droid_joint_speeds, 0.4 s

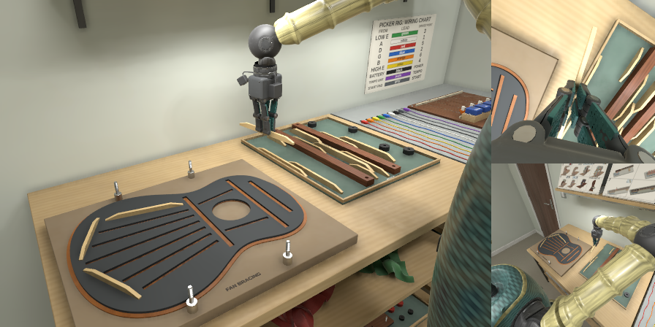R joints 132 30 43 100 -56 -67 47, 759 -159 123, 0 -1 -100, -1 -100 1, 6. Torso joints 492. Base. Camera 63 554 501, 66 -60 -45, -68 -73 -2

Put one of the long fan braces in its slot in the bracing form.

[-0.10, -0.25, 0.24, 0.00, 0.01, 0.00, -0.37, 1.00, 0.000, 0.000, 0.000, 0.000]
